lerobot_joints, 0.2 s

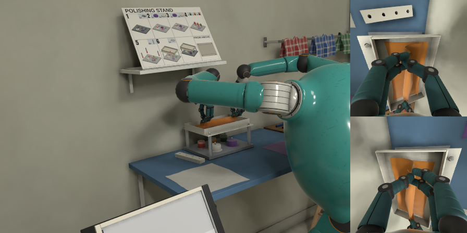R joints 115 45 -83 87 81 -76 -111, 611 -54 177, 37 1 -93, -93 -1 -37, 0, tips 0 3 143, 12 14 146, -12 8 146. L joints 103 56 -69 95 -104 83 61, 608 142 179, 36 0 -93, 93 -2 36, 0, tips 0 -7 141, 12 -6 144, -12 -3 143. Torso joints 427. Base. Camera -725 1092 558, 84 -50 -21, -52 -85 -7
{"right_j1.pos": 115.3, "right_j2.pos": 45.2, "right_j3.pos": -83.0, "right_j4.pos": 87.2, "right_j5.pos": 81.1, "right_j6.pos": -76.3, "right_j7.pos": -111.4, "right_grip.pos": 0, "right_thumb_x.pos": 0.0, "right_thumb_y.pos": 3.5, "right_thumb_z.pos": 143.1, "right_index_x.pos": 11.5, "right_index_y.pos": 14.5, "right_index_z.pos": 146.0, "right_middle_x.pos": -11.5, "right_middle_y.pos": 8.0, "right_middle_z.pos": 145.8, "left_j1.pos": 103.1, "left_j2.pos": 56.4, "left_j3.pos": -68.5, "left_j4.pos": 94.7, "left_j5.pos": -104.5, "left_j6.pos": 83.0, "left_j7.pos": 61.0, "left_grip.pos": 0, "left_thumb_x.pos": 0.0, "left_thumb_y.pos": -6.9, "left_thumb_z.pos": 141.1, "left_index_x.pos": 11.5, "left_index_y.pos": -6.2, "left_index_z.pos": 144.2, "left_middle_x.pos": -11.5, "left_middle_y.pos": -3.1, "left_middle_z.pos": 143.1, "t1.pos": 426.9, "forward.pos": 0.0, "left.pos": 0.0, "turn_left.pos": 0.0}

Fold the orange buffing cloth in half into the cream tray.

{"right_j1.pos": 114.9, "right_j2.pos": 44.2, "right_j3.pos": -82.8, "right_j4.pos": 85.2, "right_j5.pos": 83.4, "right_j6.pos": -77.5, "right_j7.pos": -113.2, "right_grip.pos": 0, "right_thumb_x.pos": 0.0, "right_thumb_y.pos": 8.1, "right_thumb_z.pos": 140.8, "right_index_x.pos": 11.5, "right_index_y.pos": 10.1, "right_index_z.pos": 144.5, "right_middle_x.pos": -11.5, "right_middle_y.pos": 2.3, "right_middle_z.pos": 143.5, "left_j1.pos": 103.0, "left_j2.pos": 55.6, "left_j3.pos": -68.6, "left_j4.pos": 92.9, "left_j5.pos": -102.6, "left_j6.pos": 84.1, "left_j7.pos": 59.7, "left_grip.pos": 0, "left_thumb_x.pos": 0.0, "left_thumb_y.pos": -23.9, "left_thumb_z.pos": 128.6, "left_index_x.pos": 11.5, "left_index_y.pos": 8.2, "left_index_z.pos": 137.1, "left_middle_x.pos": -11.5, "left_middle_y.pos": 9.3, "left_middle_z.pos": 136.5, "t1.pos": 426.9, "forward.pos": 0.0, "left.pos": 0.0, "turn_left.pos": 0.0}
